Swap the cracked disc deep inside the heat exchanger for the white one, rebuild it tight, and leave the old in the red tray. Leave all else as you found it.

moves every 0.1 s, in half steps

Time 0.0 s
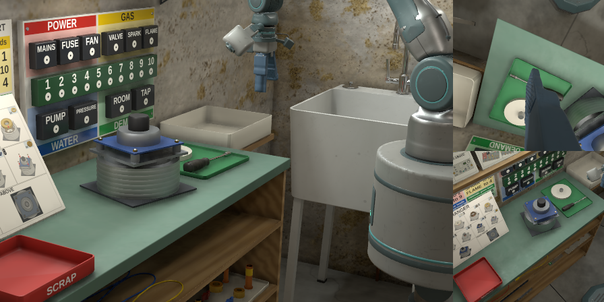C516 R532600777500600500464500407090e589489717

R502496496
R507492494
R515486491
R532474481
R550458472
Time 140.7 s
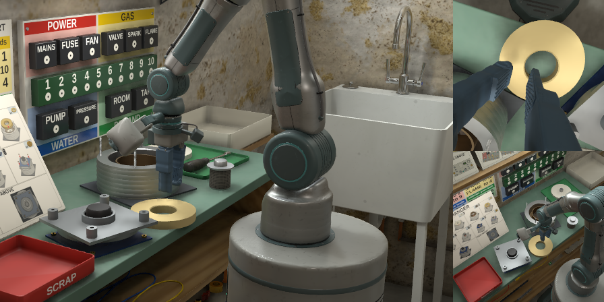C516 R474638670500600500454500411024e530505641

R472384529500508500500
R468388534500508500500
R451410551500512500500
R435438567500518500500
R420470581500522500500
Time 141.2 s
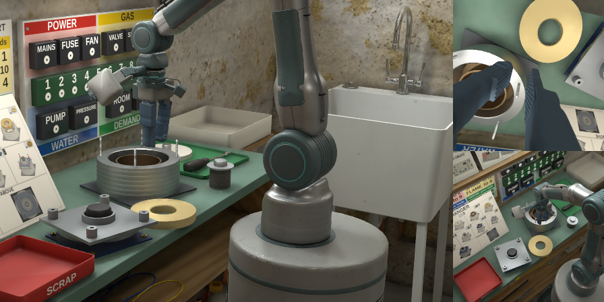C516 R461616683500600500444500417024e534504639

R416488585500522500500
R423498580500520500500
R434502569500518500500
R454502550502512501500
R471502531502508501500
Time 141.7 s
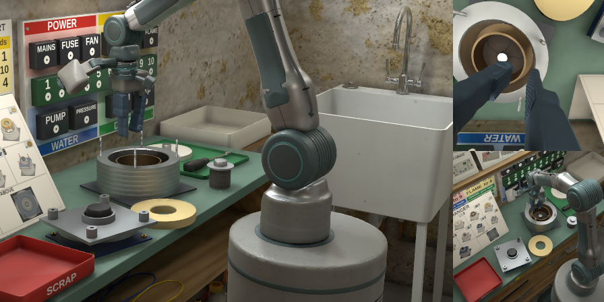C516 R445616700501600499433500426024e516510652

R488500512
R497500503
hold
hold
R500510500
R497526503
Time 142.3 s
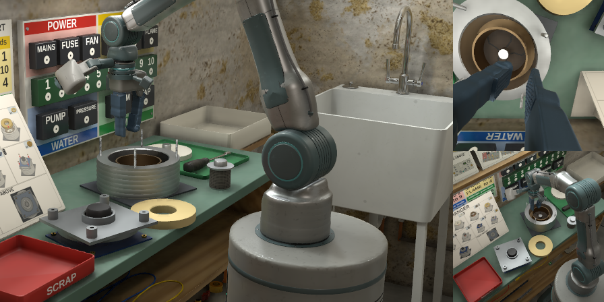C516 R444617701500600500432500427024e514511654

R493552506
R492570508
R496580505
R500578500
R503564499
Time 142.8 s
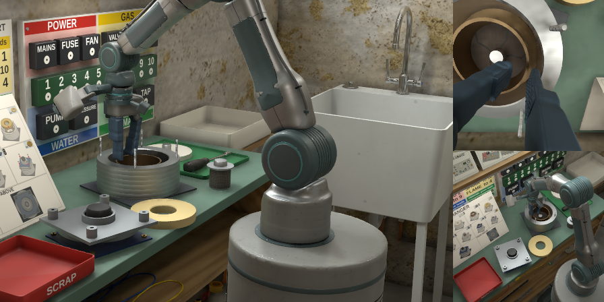C516 R442632703501600499432500427024e507515659

R504550500
R504534502
R504524502
hold
R503502499
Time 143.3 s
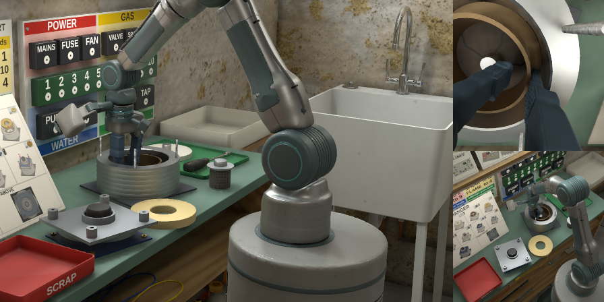C516 R443643703500600500432500427024e503518662

hold
R503498499502500501476
hold
hold
hold
